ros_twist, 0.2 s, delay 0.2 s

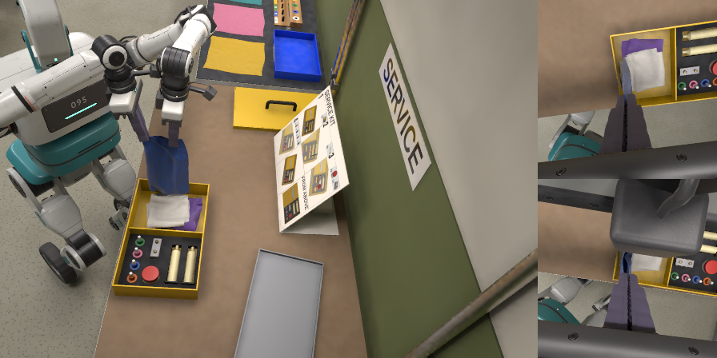R 377 43 289, 14 12 -98, 67 -74 0, 2. L 435 96 275, -5 -5 -100, 67 -74 0, 2. Base. Camera 1079 -418 1131, -34 54 -77, 75 65 13

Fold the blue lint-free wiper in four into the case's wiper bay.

right_twist: {linear: {x: -0.002, y: 0.004, z: -0.005}, angular: {x: 0.00, y: 0.00, z: 0.00}}
right_gripper: {position: 0.000}
left_twist: {linear: {x: -0.004, y: 0.005, z: -0.003}, angular: {x: 0.00, y: 0.00, z: 0.00}}
left_gripper: {position: 0.000}
cmd_vel: {linear: {x: 0.000, y: 0.000}, angular: {z: 0.00}}
